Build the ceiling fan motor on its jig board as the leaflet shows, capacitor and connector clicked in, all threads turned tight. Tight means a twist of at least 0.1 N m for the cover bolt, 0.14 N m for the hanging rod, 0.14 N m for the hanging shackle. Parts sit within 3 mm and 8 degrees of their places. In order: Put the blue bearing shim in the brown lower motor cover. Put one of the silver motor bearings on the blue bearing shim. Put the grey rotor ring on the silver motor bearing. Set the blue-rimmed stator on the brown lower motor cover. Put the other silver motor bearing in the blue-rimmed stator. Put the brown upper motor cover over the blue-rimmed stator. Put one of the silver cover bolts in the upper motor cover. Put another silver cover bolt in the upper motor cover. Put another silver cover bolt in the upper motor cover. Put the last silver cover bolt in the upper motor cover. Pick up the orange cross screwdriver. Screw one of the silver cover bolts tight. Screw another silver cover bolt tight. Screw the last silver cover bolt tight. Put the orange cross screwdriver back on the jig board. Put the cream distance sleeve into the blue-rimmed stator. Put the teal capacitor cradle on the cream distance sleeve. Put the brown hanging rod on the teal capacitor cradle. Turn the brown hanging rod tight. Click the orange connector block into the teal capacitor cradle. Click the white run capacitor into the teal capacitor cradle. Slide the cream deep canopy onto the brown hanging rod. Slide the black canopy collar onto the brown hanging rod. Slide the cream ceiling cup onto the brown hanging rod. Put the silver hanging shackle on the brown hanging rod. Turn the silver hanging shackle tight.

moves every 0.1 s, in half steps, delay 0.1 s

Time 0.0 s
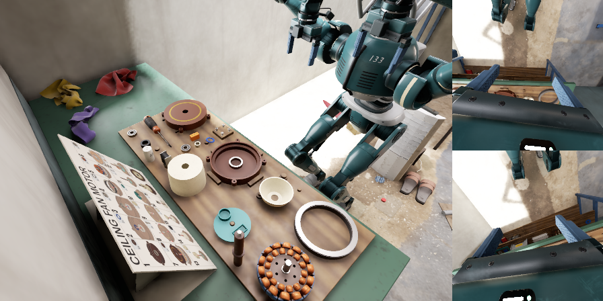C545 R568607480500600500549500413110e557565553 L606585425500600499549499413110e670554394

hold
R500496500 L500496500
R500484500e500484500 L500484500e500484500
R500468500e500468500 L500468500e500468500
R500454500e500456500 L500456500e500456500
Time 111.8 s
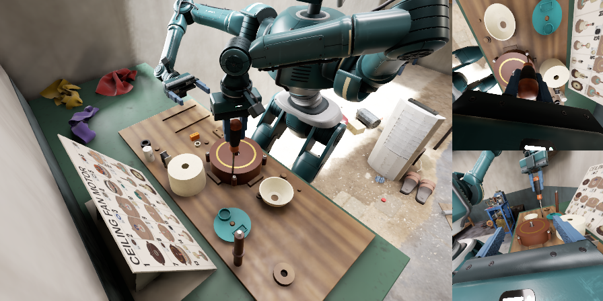C545 R474618433564500423423500436100e457580537 L505609371500600500403500474029e578537358

hold
L502500500500502500500
L502502500
L502504498502500500500
L504504498504498500500
L504504498
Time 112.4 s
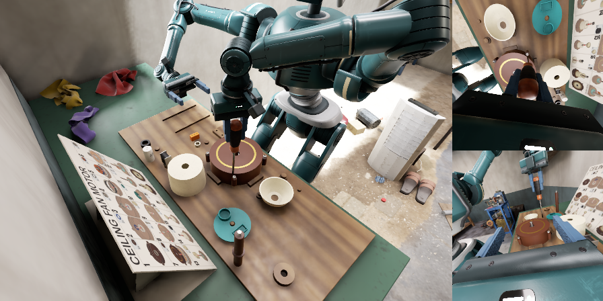C545 R474618433564500423423500436100e457580537 L506609371500600500403500475029e578537358

L504508498502500500500
L502512498
L500516500
L498516500500508500500
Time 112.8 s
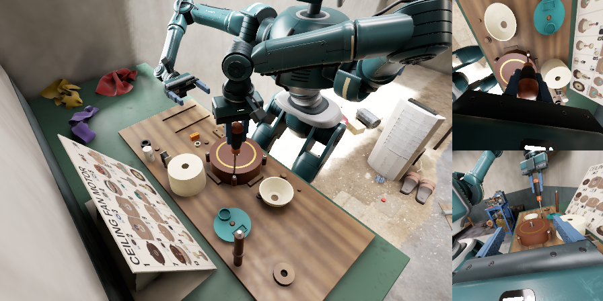C545 R474618433564500423423500436100e457580537 L506611371500600502403501475029e579538357

L500514500500544500500
L500514500500584500500
L500514500500606500500
L500514500500608500500
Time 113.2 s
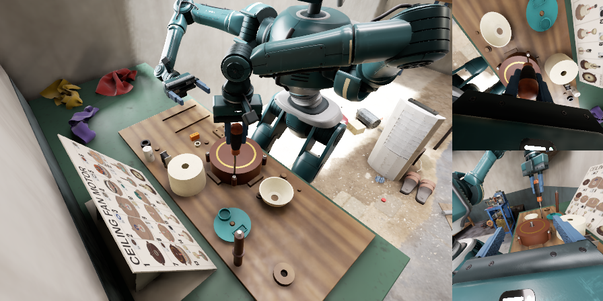C545 R474618433564500423423500436100e457580537 L506611371501600502400501504029e578540355

L500514500500610500500e498526482
L502514498500610500500e498524484
L502514500500610500500e498526484
L502514500500610500500e498528484
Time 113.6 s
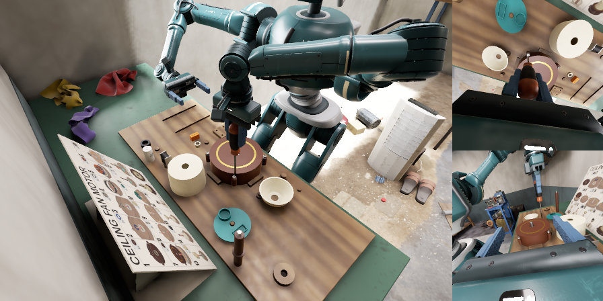C545 R474617433564500423423500436100e457580537 L506611371502600501432501573029e578545352

L500516500500610500500e496526486
L500516498500610498500
L502516498500612498500
L502516498500610498500
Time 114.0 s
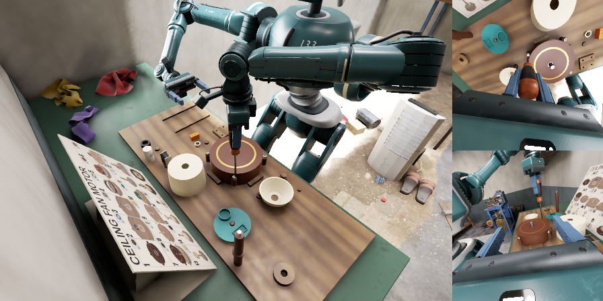C545 R474617433564500423423500436100e457580537 L506611371502600499503501600029e577549349

L502516498500610498500
L502516498500610498500e500522490
L502516498500612498500e502520490
L502516498500610498500e500522490
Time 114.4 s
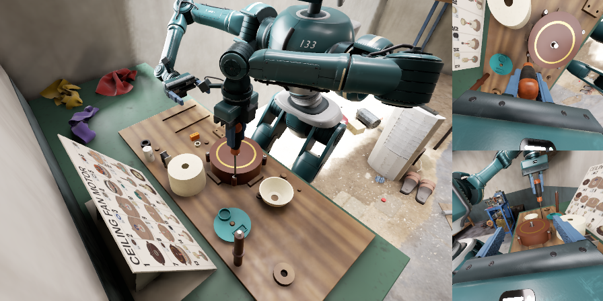C545 R474618433564500423423500436100e457580537 L506611371500600498573501568029e577554347

L502516498500610498500e498524490
L502516500498612498500e500524490
L502516500498612498500e502524490
L500516498498612498500e498522492
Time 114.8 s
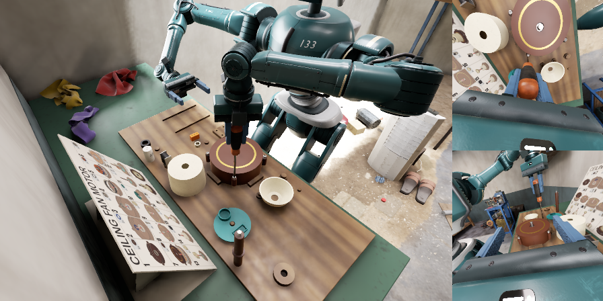C545 R474617433564500423423500436100e457580537 L506611371498600498600502497029e578557345

L500516498500610496500e498524492
L500516498500610498500e498520494
L502516498498610498500
L502516498498602498500
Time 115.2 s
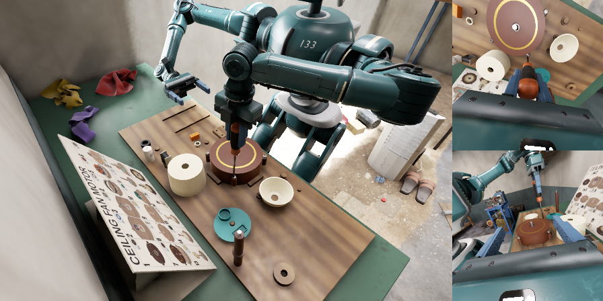C545 R474618433564500423423500436100e457580537 L506611371497600499568501427029e578561344

L502516498498566498500
L500516498500528498500
hold
hold
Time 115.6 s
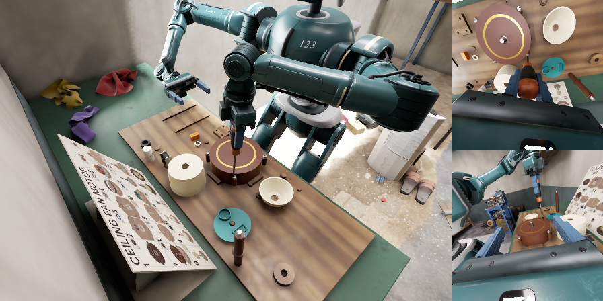C545 R474617433564500423423500436100e457580537 L506611371497600500526501403029e578563343

L504506500
L508498500500494498500
L508496502500458498500
L502496504500418498500
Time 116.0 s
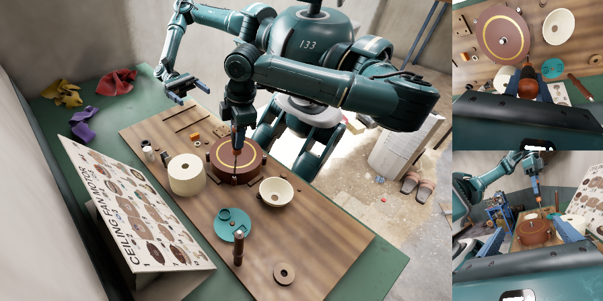C545 R474618432564500423423500436100e457580537 L507611371498600500530501405029e578563343

L498498504502396500500e496478508
L496500502502390500500
L496500502502390500500
L496500502502392500500
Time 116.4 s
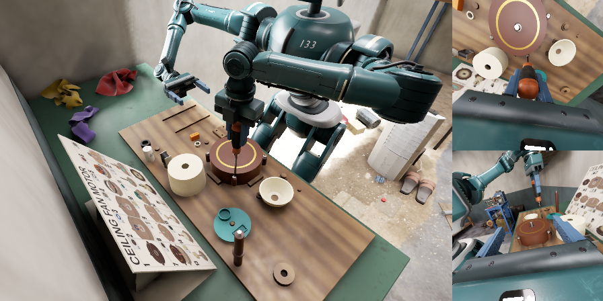C545 R474617433564500423423500436100e457579537 L507611372499600498586500450029e578560344

L496498500500390500500e496478510
L498500500500390500500
L496500500500390500500
L496500498502390500500e496482510
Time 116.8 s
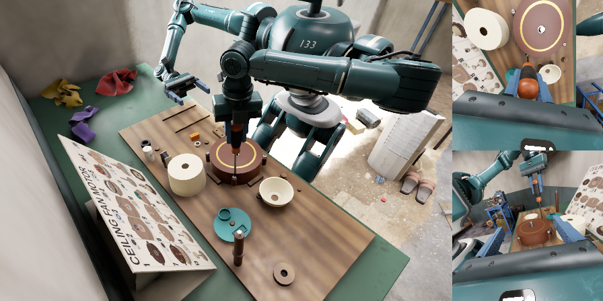C545 R474617433564500423423500436100e457579537 L506611372500600498597501526029e577556346

L498500498502390500500
L498500498500392500500
L498500498500390500500e498478512
L498500496502390500500
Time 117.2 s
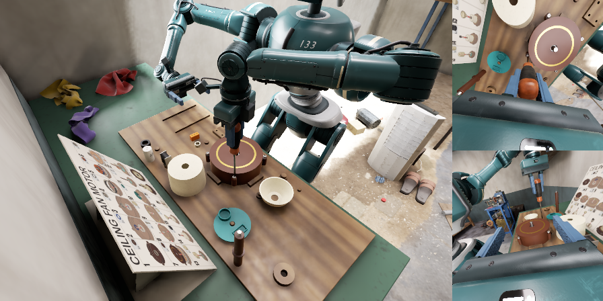C545 R474618433564500423423500436100e457580537 L505611371502600498550501587029e576553348

L500498496502390500500
L500500496502392500500
L500500496500392500500e502476512
L502500498500392500500
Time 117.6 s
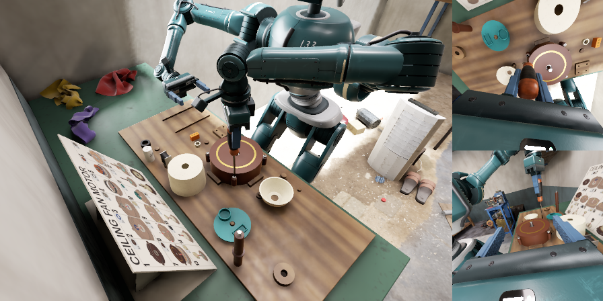C545 R474618433564500423423500436100e457580537 L505611370502600500473500596029e577549350

L502498498500390500500
L504500498502390500500e504476516
L502500498502390500500
L502500500502390500500
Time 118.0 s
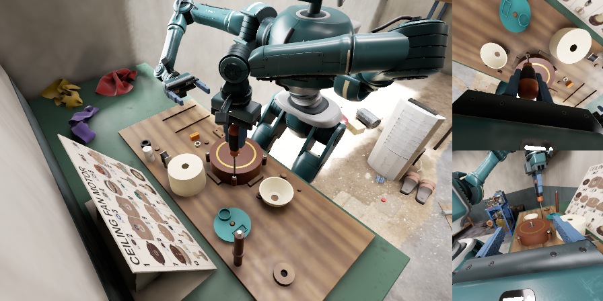C545 R474618432564500423423500436100e457580537 L506611370501600502413500548029e578544353

L504500500502390498500
L504502500502398498500
L502506500500438500500
L500512500500488500500e498494504
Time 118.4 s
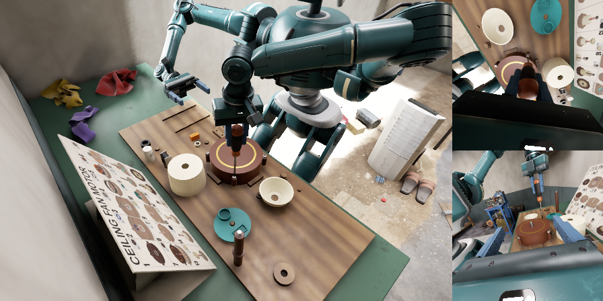C545 R474618433564500423423500436100e457580537 L506612370500600502403501477029e579539356

L498510500500544500500
R500500500 L498510500500586500500
L498508500500606500500
L498508500500610500500
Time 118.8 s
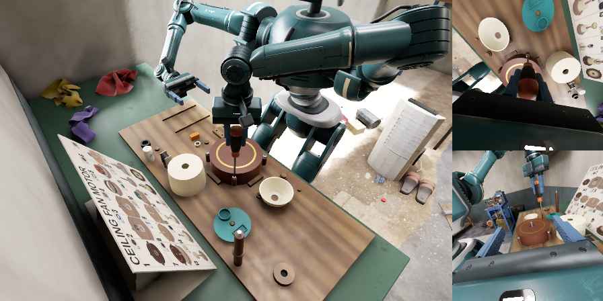C545 R474617433564500423423500436100e457579537 L506612370501600502401500513029e578540355

L498510500500610500500
L498510500500612500500e494526486
L498510502500610500500
L500510502498612500500
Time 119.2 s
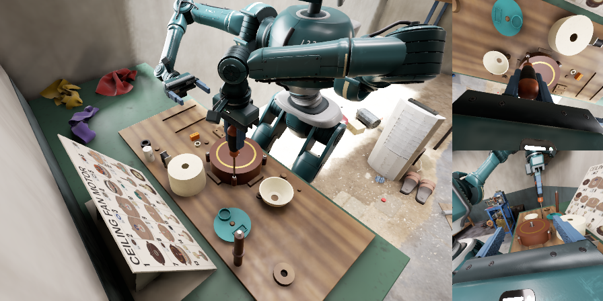C545 R474617433564500423423500436100e457580537 L505612370502600501439500580029e577545352

L500510502500610500500
L500510502500612500500
L502510502500610498500e498520490
L502510502500610500500e500518490
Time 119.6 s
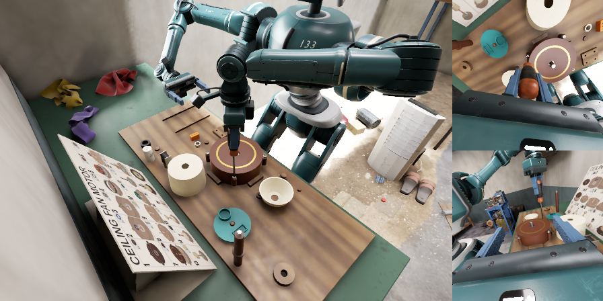C545 R474617433564500423423500436100e457580537 L505612371502600499513501599029e576550349

L504510502500612500500e500520490
L504510502500612498500
L504510502500612498500
L504510500500612498500
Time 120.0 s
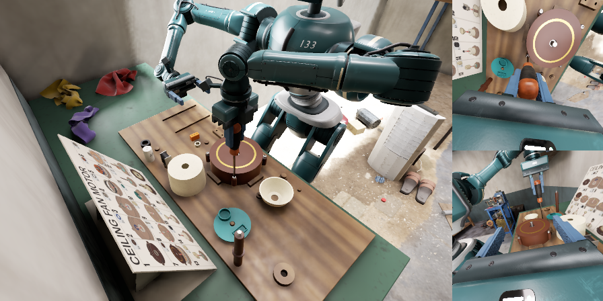C545 R474617433564500423423500436100e457580537 L505612372501600498580501560029e577553348

L506510500500610498500
L506510500500610498500e506518490
L506510498500610498500e506516492
L504510498500610498500e504522490
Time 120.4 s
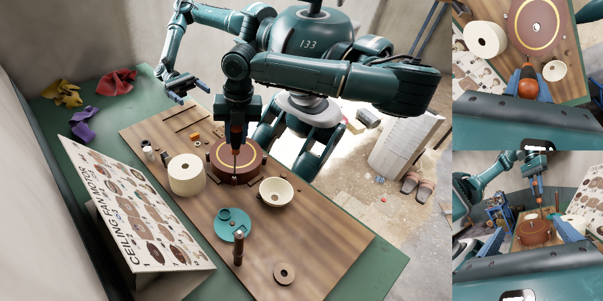C545 R474617433564500423423500436100e457580537 L506612372499600498599501487029e577557346

L504512496500612498500e504524490
L504512496498612498500e504522490
L504512496498612498500e502522492
L504512496498602498500e504520492
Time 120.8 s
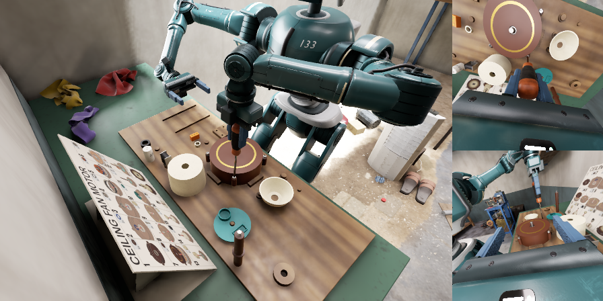C545 R474617433564500423423500436100e457580537 L507612372497600499560501420029e578561344

L504512496500568498500
hold
hold
hold
